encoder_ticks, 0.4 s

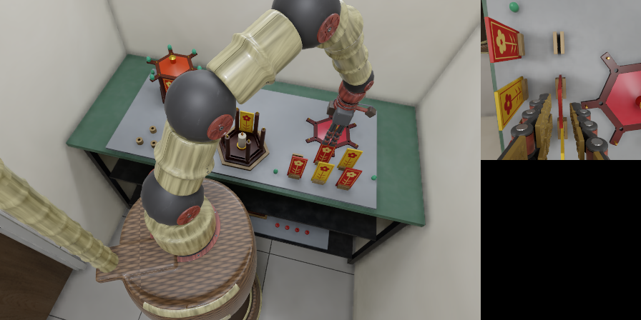R joints 63 24 34 83 1 39 -128, 308 -530 185, 0 1 -100, 91 -42 0, 22. Torso joints 344. Base. Camera -259 -82 1039, 52 -11 -84, -19 -98 2
2760,2323,2437,2990,2055,2494,586,22,344,0,0,2048

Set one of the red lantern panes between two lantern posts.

2764,2326,2438,2987,2047,2489,589,22,344,0,0,2048
